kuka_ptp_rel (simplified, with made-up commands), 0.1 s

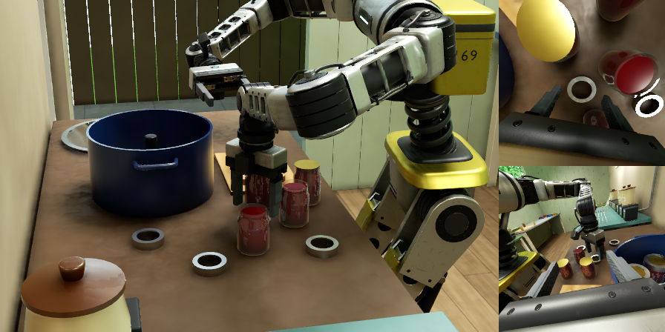R joints 81 51 -104 97 -9 61 -107, 375 -65 192, -33 93 -18, 94 34 -1, 88. L joints 81 48 -104 123 -107 76 -52, 336 162 47, 0 0 -100, -76 64 0, 76. Torso joints 414. Base. Camera 413 1402 637, -5 -92 -38, -100 5 0

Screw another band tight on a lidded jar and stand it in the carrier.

L: PTP_REL {A1 -0.90, A2 -0.39, A3 -0.50, A4 -0.92, A5 -0.99, A6 -0.80, A7 -0.66}
